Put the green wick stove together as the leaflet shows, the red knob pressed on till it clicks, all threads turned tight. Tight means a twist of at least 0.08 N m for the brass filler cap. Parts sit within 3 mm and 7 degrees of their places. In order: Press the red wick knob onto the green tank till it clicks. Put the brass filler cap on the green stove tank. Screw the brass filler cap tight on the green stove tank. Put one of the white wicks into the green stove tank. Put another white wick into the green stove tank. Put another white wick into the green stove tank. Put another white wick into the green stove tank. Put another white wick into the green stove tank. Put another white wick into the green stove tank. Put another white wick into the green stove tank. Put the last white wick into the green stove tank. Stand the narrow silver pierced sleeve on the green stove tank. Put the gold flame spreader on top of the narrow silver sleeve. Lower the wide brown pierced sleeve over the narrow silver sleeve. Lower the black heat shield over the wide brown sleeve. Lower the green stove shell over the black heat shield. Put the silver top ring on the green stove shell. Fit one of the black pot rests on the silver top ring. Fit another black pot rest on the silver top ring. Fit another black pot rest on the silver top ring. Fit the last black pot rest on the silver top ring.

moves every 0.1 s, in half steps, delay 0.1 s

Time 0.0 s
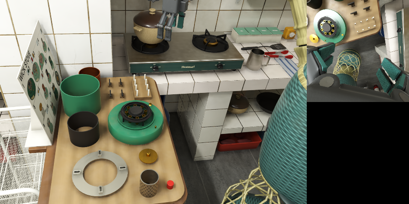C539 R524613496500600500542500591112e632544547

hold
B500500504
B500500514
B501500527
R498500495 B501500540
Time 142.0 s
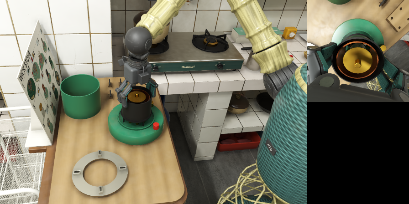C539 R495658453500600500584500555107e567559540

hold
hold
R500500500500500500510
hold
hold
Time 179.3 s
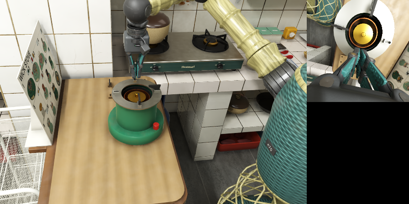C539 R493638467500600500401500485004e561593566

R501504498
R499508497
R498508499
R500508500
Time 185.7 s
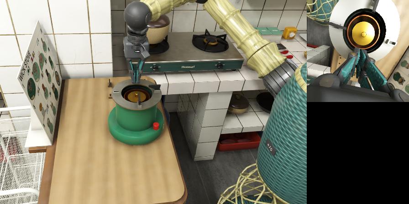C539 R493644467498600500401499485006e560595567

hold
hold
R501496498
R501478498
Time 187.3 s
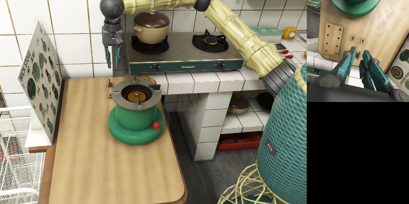C539 R467654505499600500401499485020e564608577

R477602534e496540511
R487590519
R495572507
R500552500
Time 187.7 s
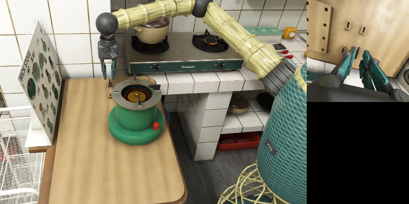C539 R461675514499600500401499485020e563616579

R501536498
R501518498
hold
hold
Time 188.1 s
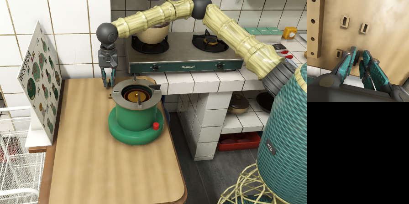C539 R461684514499600500401499485020e563618579

hold
R503500499
R505502498
hold
hold
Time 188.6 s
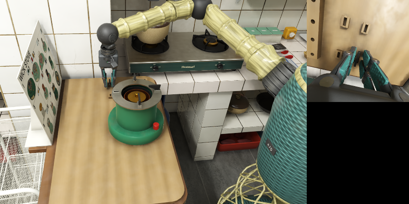C539 R462684514499600500401499485020e563618579

hold
R501498498500500500480
hold
hold
hold
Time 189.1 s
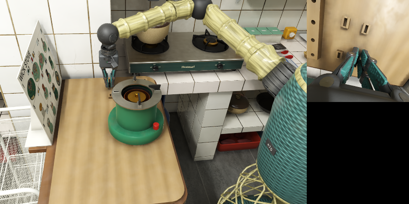C539 R462684514499600500401499485005e563618579

hold
hold
R501490498500498500500
R501474498
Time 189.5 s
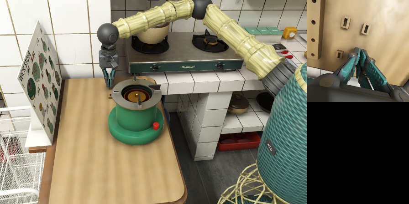C539 R462684514499600500401499485004e563618579

R504452489500492500500
R507432475500480500500e498482493
R514418456502464501500e492476486
R519412437502450501500e487466478
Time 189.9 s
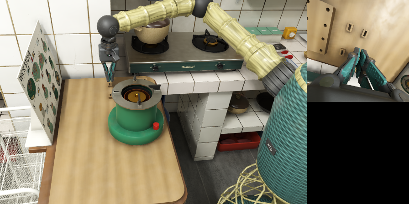C539 R463673510498600500403498474004e563616579

R523412421501440498500e481462471
R525418415501434498500e478460466
R525422411500430500500e477460464
R527426410500426500500e475466463
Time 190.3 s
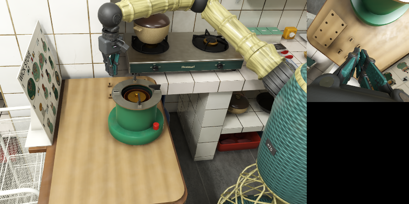C539 R468654494498600501425499434004e560608573

R528430408501426498500e471466457
R527434404501428498500e471464453
R529440400500430500500e470464450
R530444398500434500500e468466448
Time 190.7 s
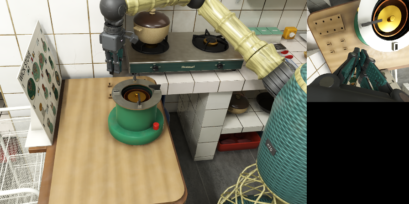C539 R474640473499600501471500404004e554600564

R530460402500444500500e468472448
R526482407500456500500e469482452
R520508430500470500500
R511528466499482497500
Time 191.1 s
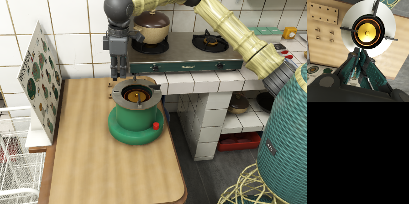C539 R479633455498600501507501400004e547594553

R504530489498492499500
hold
hold
hold
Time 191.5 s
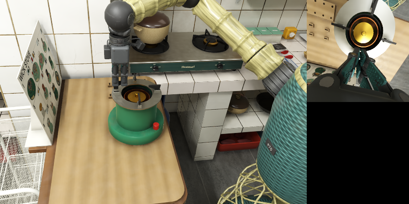C539 R480638450498600500515500401004e545594551

R500500500
hold
hold
R500500500
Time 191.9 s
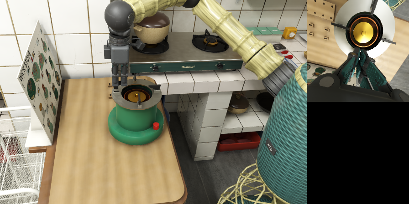C539 R480638450498600500515501401004e545595551

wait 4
R503502499
R503506497
R501508496
R501510498
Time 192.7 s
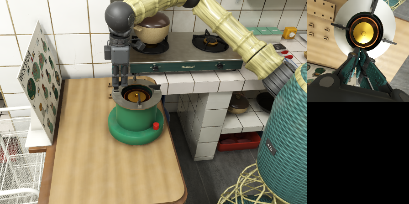C539 R480638450498600500515501401004e545595551

R501510498
R500510500
R500510500
R500510500
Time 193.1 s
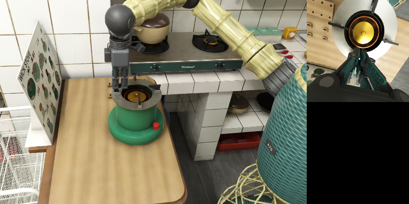C539 R480641450498600500515501401004e545595551

R500508500
R501508498
R503506499
hold
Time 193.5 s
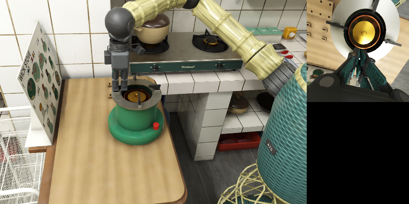C539 R480643450498600500515501401004e545596552

R500500500
hold
hold
R501500498500500500540
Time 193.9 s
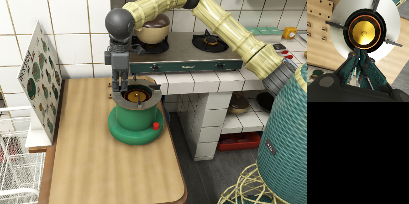C539 R480643450498600500515501401004e545596552

R501496498500500500540
R503484499500500500540
R504468500500500500540e503494499
R511450500500500500540e507488498
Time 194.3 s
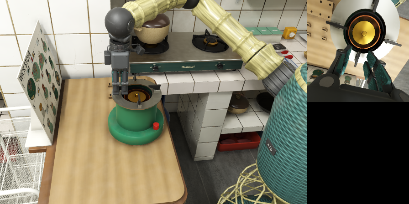C539 R480642450499600500515500401049e545596552

R518436503500500500540e513480500
R533428504500500500528e519474505
R543430505e522474508
R547436507e522478508
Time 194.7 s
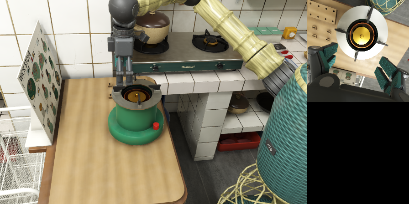C539 R483631451498600500515500401104e548592552

R542442507
R536454507
R526468503
R515484501
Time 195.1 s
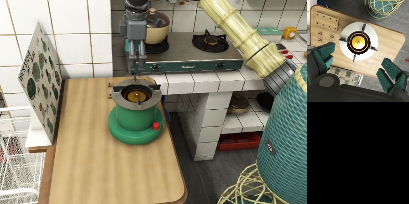C539 R494617452498600500515500401112e553587554

hold
hold
hold
hold
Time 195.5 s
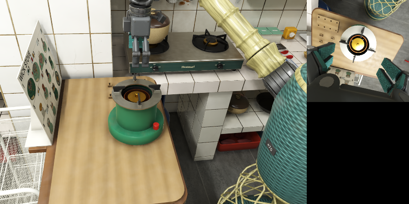C539 R496615453499600500515500401112e554586554

R501498498
R501498496
hold
hold
hold
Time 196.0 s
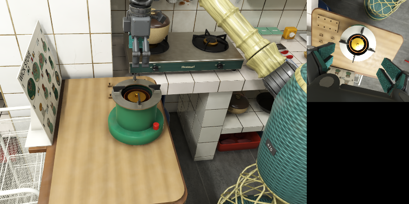C539 R496615452499600500515500401112e553586554

hold
hold
hold
hold
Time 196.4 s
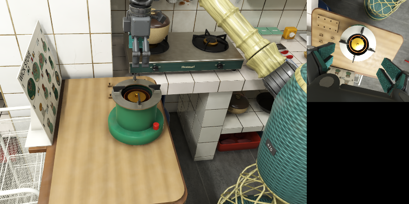C539 R496615452499600500515500401112e553586554

hold
hold
hold
hold
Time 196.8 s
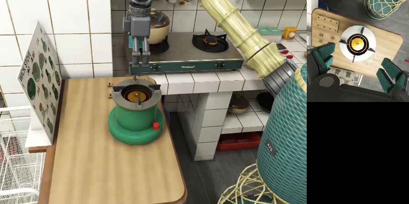C539 R496615452499600500515500401112e553586554

done
